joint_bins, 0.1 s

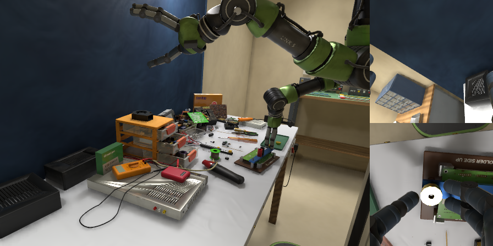R joints -31 -12 80 -32 -93 -50, 302 -153 65, 0 1 -100, 5 100 1, 29, tips 0 -23 145, 12 22 147, -12 23 146. L joints 35 -6 124 32 -75 7, 561 444 495, 93 35 -9, 12 -54 -83, 126, tips 0 75 145, 12 -74 147, -12 -74 147. Torso joints 833. Base. Camera 170 945 475, 45 -84 -30, -87 -49 3

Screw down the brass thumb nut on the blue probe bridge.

127 121 133 119 155 99 58 128 128 128 128 128 128 128 128 128 128 128 128 128 128 128 255 128 128 128 128 128 128 128 128 128 128 128 128 128
